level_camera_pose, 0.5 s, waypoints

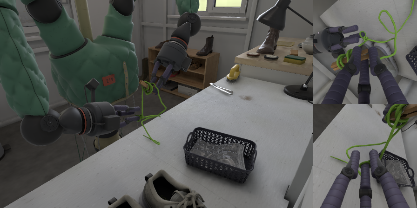R -72 291 495, 66 29 69, 44 -90 -4, 18. L -11 238 551, -48 71 -52, 48 71 52, 14. Camera 440, -1 47 89, 100 2 0
R482573374566529569544410496018 L497560388452571448548571552014

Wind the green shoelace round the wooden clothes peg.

R475568367566529569544410496018 L497560388452571448548571552000
